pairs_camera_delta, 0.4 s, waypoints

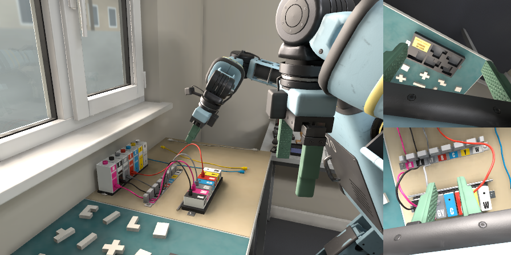R -1 33 956, -43 79 44, 34 -30 89, 30. L 151 59 421, -2 95 31, -7 31 -95, 110. Base. Camera 526, 1 -95 -31

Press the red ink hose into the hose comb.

R: position x=-73 y=+10 z=+16 rotation rx=-7.2 ry=+6.7 rz=-17.8 | L: position x=-1 y=+0 z=+0 | base forward=+0 left=+0 turn_left=+0.0
